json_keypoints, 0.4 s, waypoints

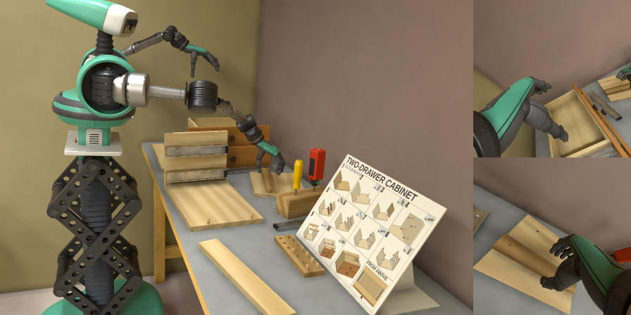R 641 -77 68, 0 1 -100, 97 -24 0, 56, tips 15 11 125, 21 82 126, 4 83 125, -12 83 122, -28 85 109. L 453 299 414, 25 -18 -95, -97 0 -26, 96, tips 15 12 123, 21 -106 124, 4 -106 125, -13 -107 122, -28 -104 102. Base. Camera -10 -1664 646, 29 91 -30, 96 -29 5
{"right": {"points": [641.1, -77.4, 188.0, 604.1, -67.6, 68.0, 678.3, -85.7, 67.9], "thumb": [15.4, 11.3, 124.6], "index": [20.7, 82.3, 125.6], "middle": [4.1, 82.9, 125.5], "ring": [-12.3, 83.3, 121.7], "little": [-27.8, 85.1, 109.5]}, "left": {"points": [422.7, 320.3, 527.6, 397.2, 299.3, 398.5, 509.3, 299.1, 428.5], "thumb": [15.1, 12.0, 123.1], "index": [21.1, -105.7, 124.2], "middle": [4.0, -106.2, 125.3], "ring": [-12.5, -106.9, 121.5], "little": [-28.1, -104.4, 102.2]}, "base": [0.0, 0.0, 0.000]}

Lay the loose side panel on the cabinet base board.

{"right": {"points": [641.3, -78.4, 180.3, 604.3, -68.6, 60.4, 678.4, -86.6, 60.3], "thumb": [15.4, 10.5, 124.6], "index": [20.7, 82.1, 125.6], "middle": [4.1, 83.1, 125.4], "ring": [-12.3, 83.5, 121.7], "little": [-27.8, 85.3, 109.4]}, "left": {"points": [422.5, 320.3, 527.7, 397.0, 299.3, 398.6, 509.0, 299.1, 428.6]}, "base": [0.2, 0.0, 0.000]}
